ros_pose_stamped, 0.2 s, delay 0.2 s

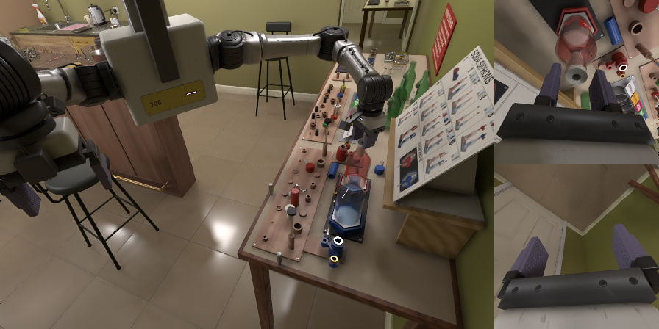R 567 -253 485, 0 0 -100, 0 100 0, 94. L 462 490 220, 0 0 -100, -100 9 0, 43. Base. Camera 957 -108 751, -71 27 -65, 43 89 -10
right_pose: {position: {x: 0.5671, y: -0.2534, z: 0.4851}, orientation: {x: 0.000, y: 1.000, z: 0.000, w: 0.000}}
right_gripper: {position: 0.0940}
left_pose: {position: {x: 0.4620, y: 0.4897, z: 0.2198}, orientation: {x: -0.675, y: 0.738, z: 0.002, w: 0.000}}
left_gripper: {position: 0.0426}
base: {forward: 0.0000, left: 0.0000, turn_left: 0.000}

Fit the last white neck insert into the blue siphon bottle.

right_pose: {position: {x: 0.5671, y: -0.2533, z: 0.4852}, orientation: {x: 0.000, y: 1.000, z: 0.000, w: 0.000}}
left_pose: {position: {x: 0.4629, y: 0.4574, z: 0.2370}, orientation: {x: -0.675, y: 0.738, z: 0.002, w: 0.001}}
left_gripper: {position: 0.0565}
